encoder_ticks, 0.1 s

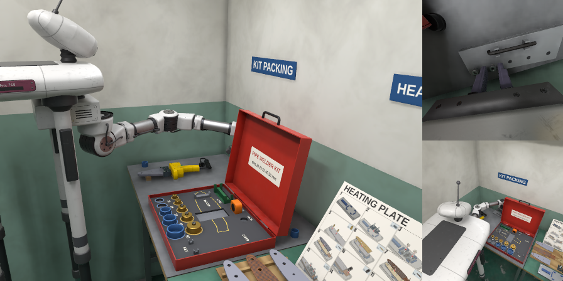R joints -23 94 100 64 85 78 158, 904 -96 41, 9 -2 -100, 30 95 1, 24. Torso joints 587. Base. Camera -6 -1250 676, 49 82 -30, 86 -51 1
1783,3112,3183,2771,3015,2934,3841,24,587,0,0,2048

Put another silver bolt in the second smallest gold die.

1784,3109,3185,2770,3017,2931,3841,24,587,0,0,2048
